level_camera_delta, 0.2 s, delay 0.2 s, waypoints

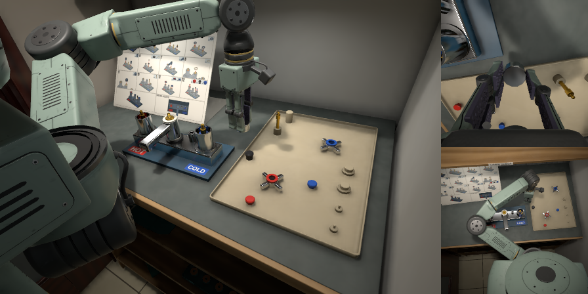R 28 314 541, 1 100 0, 65 -1 76, 34. Base. Camera 403, -5 59 81, 100 9 0

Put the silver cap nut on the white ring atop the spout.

R410450500499465501492 B499500500
